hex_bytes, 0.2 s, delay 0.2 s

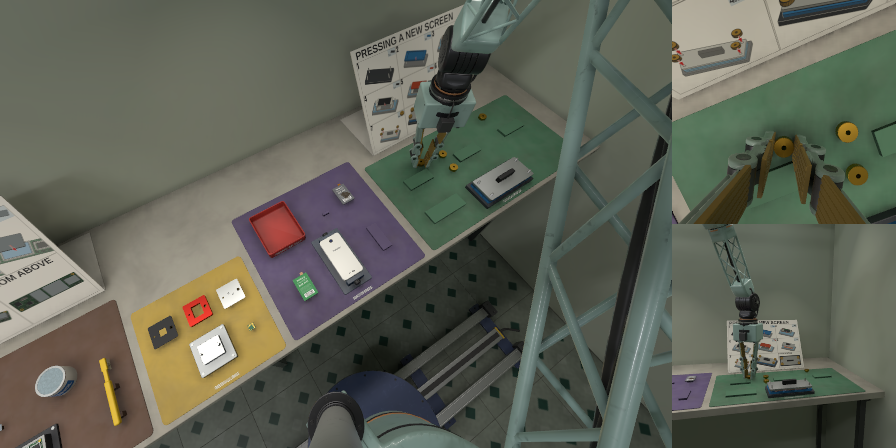R 263 714 597, 0 100 0, 100 0 4, 25. Base. Camera 742, 0 89 46, 100 0 0

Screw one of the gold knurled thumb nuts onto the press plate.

800800768800800800E65800800800
